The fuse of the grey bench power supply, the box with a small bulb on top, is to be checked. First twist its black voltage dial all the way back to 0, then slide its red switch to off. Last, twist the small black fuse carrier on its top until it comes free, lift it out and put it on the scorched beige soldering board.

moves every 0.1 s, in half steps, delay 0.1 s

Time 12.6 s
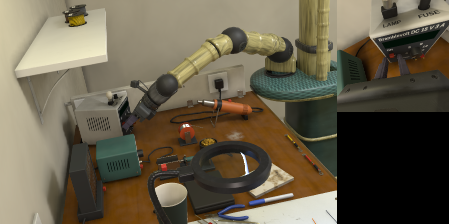C526 R439665574424564515519500598027e548609607

R506494501
R524482499500502500500
R533458507502504502500
R524426530503508508500
R507404550504514515500
R494398558506518517500
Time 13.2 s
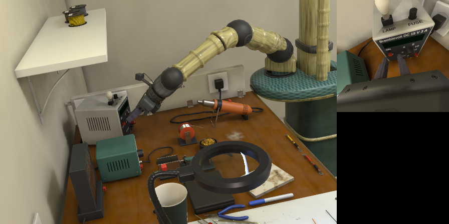C526 R444656577423562518522500598027e554601607

R478412557505520519503
R455440556507520521500
R442464548507520521500
R444486534508518517500
R458494524506512511500
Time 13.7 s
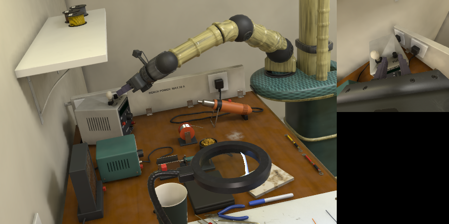C526 R437637592418546534539500592030e553600608

R480498511503506507500
hold
hold
hold
R500500502
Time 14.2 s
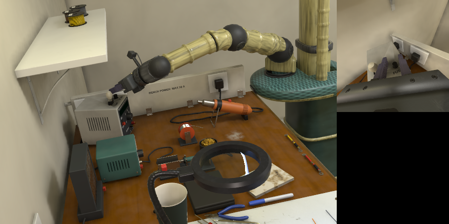C526 R431636595418540540544500590030e548607608

R500498502
hold
hold
hold
R498518500500500500497
R498534502
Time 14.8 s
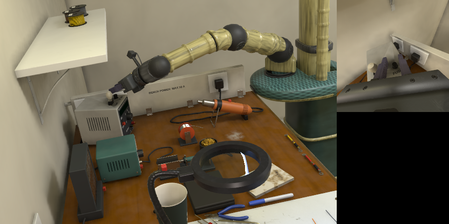C526 R431636595418540540544500590030e548606608

R500530502
R502512500500500500481
R500502500
hold
hold
R500502502500496500500
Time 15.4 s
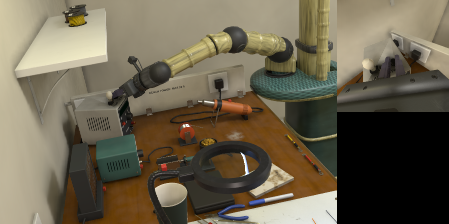C526 R431641595418540540544500590013e548608607

R498500500500480500500
R498500500500462500500
R498500500500450500500
R500500498500442500500
R500500498500438498500
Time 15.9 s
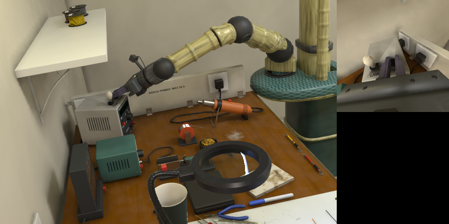C526 R431641595410540519521500598014e555598608

R500500498502438498500
R502500498502438498500
R502500498502436500500
R502500500500436500500
R502498500502436500500
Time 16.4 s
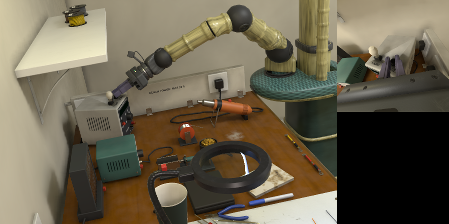C526 R431641594415540465462500593014e554591615

R502498500502434500500
R502498500500434502500
R502498502500438502500
R501498504502456502500
R501498504502474500514
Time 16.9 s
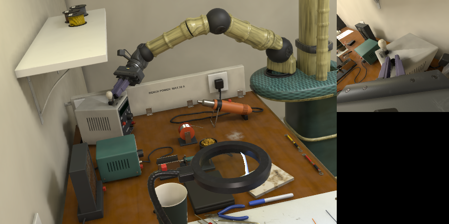C526 R431641593451540423416501554014e535596631

hold
hold
R500498500500500502500
R498500498500506502500
R496500499500534500500
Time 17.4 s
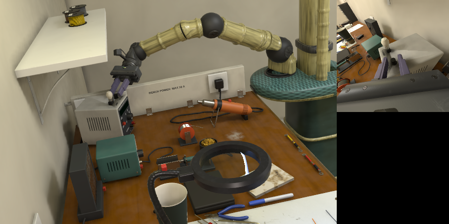C526 R432641594460541418410500544028e531599635

R496496497500564500500
R500496498500578500500
R497500504502580500500
R497502506502578500500
R499500504502576500500
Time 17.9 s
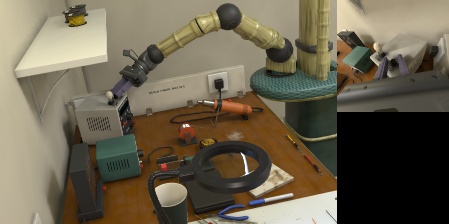C526 R431641594424541449444500583028e548590621

R500500502500572500500
R500498502500566500500
R499498504500562500500
R499496504500562500500e488546474
R500500502500560500500
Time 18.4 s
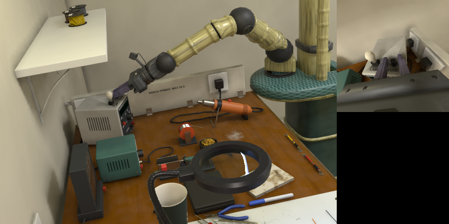C526 R430641595409541504504500600028e557594610

R502504498502550500500
R501502504502540500480
R501500504500524500500
hold
hold
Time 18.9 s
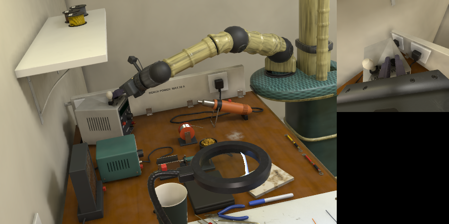C526 R431641595418541540544500590014e549609606

R500500500500498500500
R500498500500484500500
R498498500500464500500
R498498498500450500500
R498498498500444500500
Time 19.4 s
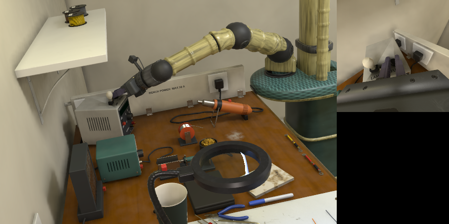C526 R431641595413540529532500595014e553603606

R500498498500440500500
R500498498502436500500
R500498498502436500500
R500498498500434500500
R500498500500432500500
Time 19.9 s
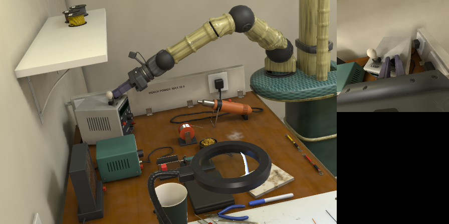C526 R431641594411541478476500597014e556591613

R500496500502432500500e438502562
R500496500502432502500
R500496500500432502500
R500496502500432502500
R500496502500440502500
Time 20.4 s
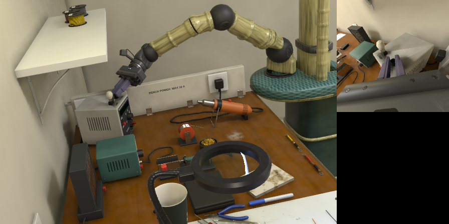C526 R431641593443541429422501563014e539593630

R499496504500450502500
R499496504500458502500
R499496506498464502500
R499498506498470502500
R499498506500480502500
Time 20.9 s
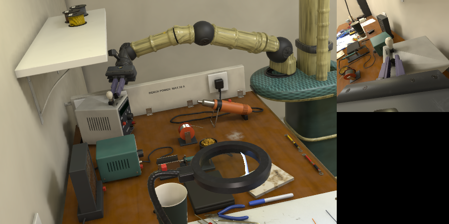C526 R432641593481541411402500521014e521610645

R499496506
R497494506
hold
hold
R500474502500500500500
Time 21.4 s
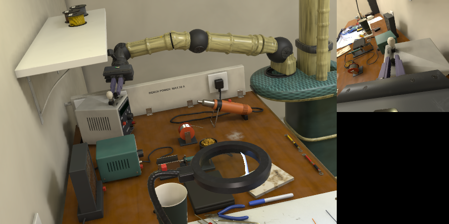C526 R432640593489541409401500512013e517618651

R502452500
R522448489502498502500
R546462472503496505500
R576474452505490511500
R593484443508484515500
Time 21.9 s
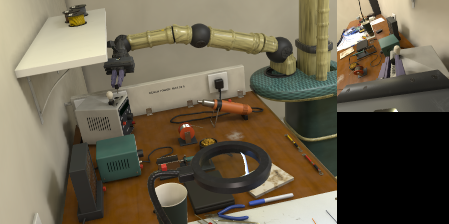C526 R436631591490541409401498511013e521609647

R599496433513474524500
R597508427517464533500
R594516425521460537500
R592518424521458539500
R590516426521458539500
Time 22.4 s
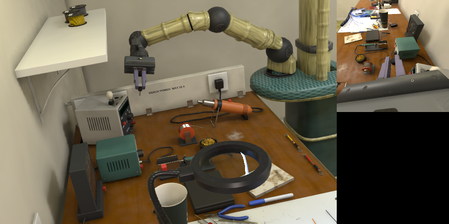C526 R462631573501551414405474483013e539593630

R587518428521458539500
R588518426521458539500
R587516428521458539500
R585518427521458539500
R583518427521460539500
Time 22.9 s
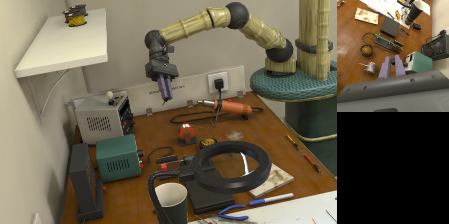C526 R485636553510569428434450443013e554589617

R583516427521460539500
R583516429521458539500
R583516429519458539500
R583516427519460539500
R583516427519460539500
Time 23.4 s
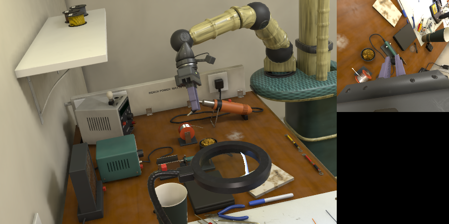C526 R508641533506584446482448416013e571589604

R581516427521458539500
R579518427521458539500
R579520427519460539500
R579532429519460537500
R577548430517462537500
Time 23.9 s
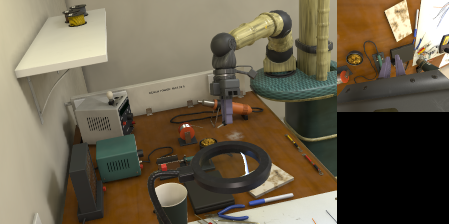C526 R529645513491592463532467411013e587597593

R568566435515468533500
R561574444512472526500
R549584455509478520500
R542588464508482515500
R532580472506486513500
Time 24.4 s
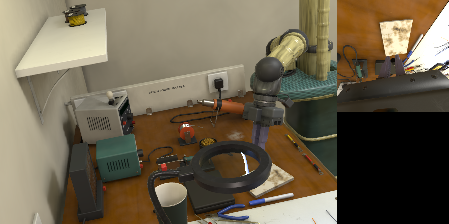C526 R547663497475592471562492422013e598614584

R523562479505490509500
R512534490
R505512497
R502500500500500500500
hold
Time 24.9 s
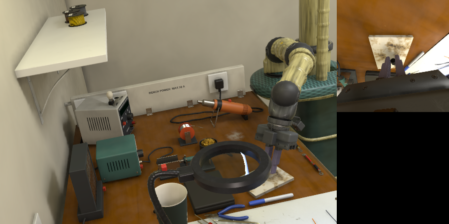C526 R552677492471591472568500427013e600624580

hold
R500502500
R500508500
R500512500
R500512502
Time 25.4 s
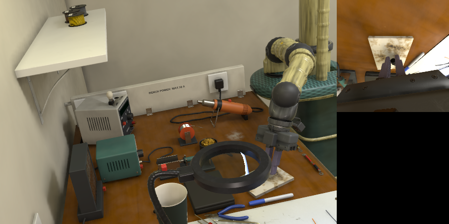C526 R552678492470591472568500427013e600624580

R500510502
R500510500
R500510500
R500510500
R500500500
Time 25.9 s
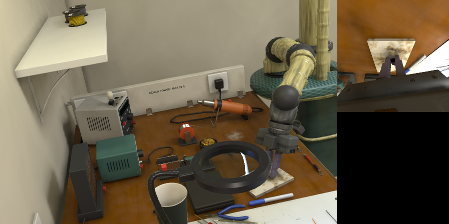C526 R552680492470591472568500427013e601625580

hold
hold
hold
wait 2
R500500500500500500519
hold
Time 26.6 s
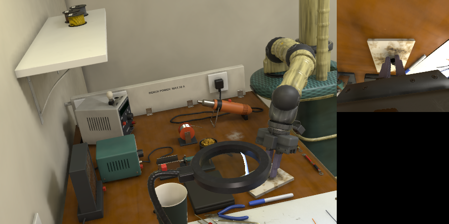C526 R552680492470591472568500427013e601625580

hold
hold
R500486502500500500503
R500464502
R503440505500500500512
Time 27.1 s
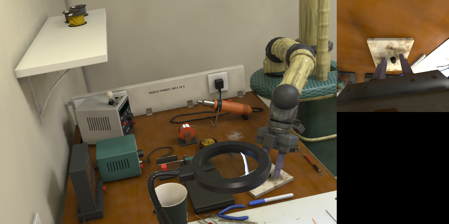C526 R552678492470591472568500427035e601624580

R508426511
R512414518500500500522
R515402524
R512408526500500500512
R511428522
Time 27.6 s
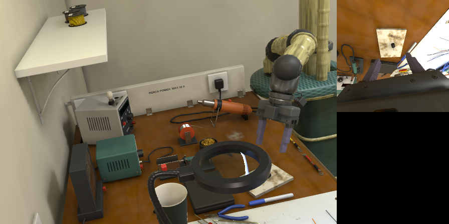C526 R555656497470591472568500427079e603613584

R508456513
R503482505
hold
hold
hold
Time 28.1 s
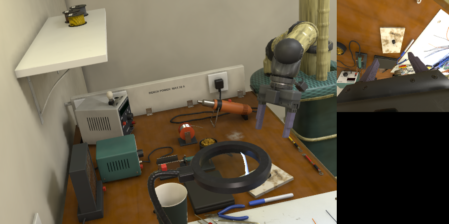C526 R556648499470591472568500427080e605607586

hold
hold
hold
hold
hold
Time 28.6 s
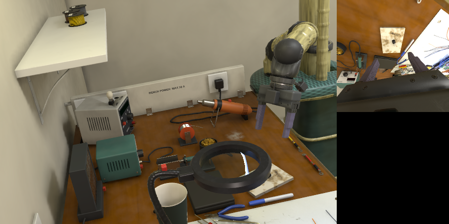C526 R556648499470591472568500427080e605607586

hold
hold
hold
hold
hold
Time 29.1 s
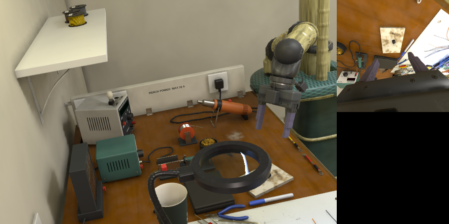C526 R556648499470591472568500427080e605607586

done
